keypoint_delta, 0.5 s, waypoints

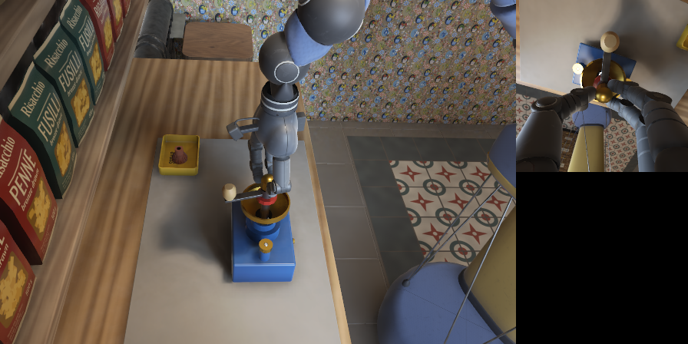R 63 601 557, 0 100 0, -28 0 96, 15, tips 0 -20 176, 15 18 177, -15 17 177. Camera 843, 5 72 69, 100 -7 0

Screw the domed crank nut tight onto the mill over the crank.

R498499501476501518523501481t500521491i500486495m500487495
